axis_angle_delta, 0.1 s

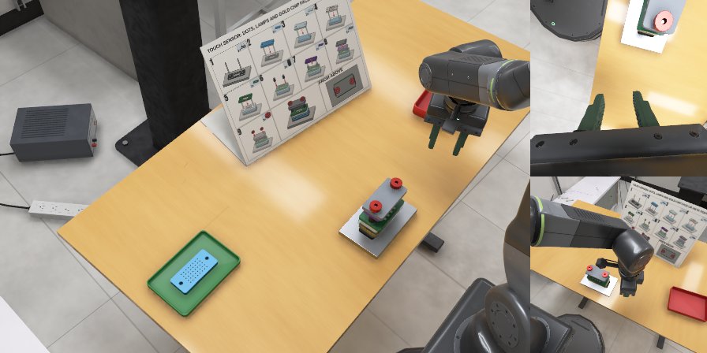R 366 -266 939, -1 0 -100, 94 33 -1, 40. Base. Camera 133 565 1863, 40 -45 -80, -75 -66 0

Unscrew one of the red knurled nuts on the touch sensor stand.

position: 1.0 3.0 -0.2; rotation: 0.00 0.00 -1.00 26.0
base: 0.0 0.0 0.0
